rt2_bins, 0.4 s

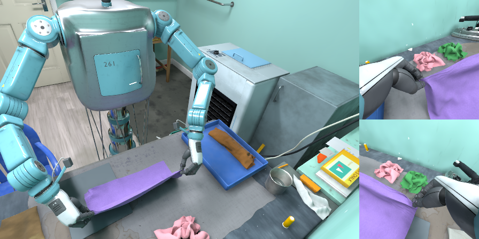R 558 -284 133, -9 47 -88, 99 -1 -10, 0, tips 15 43 125, 23 50 125, 6 49 127. L 560 77 134, -9 -47 -88, -100 0 10, 0, tips 16 -44 122, 22 -52 125, 5 -52 124. Base. Camera 945 -253 814, -62 46 -64, 53 84 9

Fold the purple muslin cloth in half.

0 101 128 125 129 99 128 254 128 128 128 128 128 128 128 128 128 100 129 125 128 99 128 255 128 128 128 128 128 128 128 128 128 128 128 128
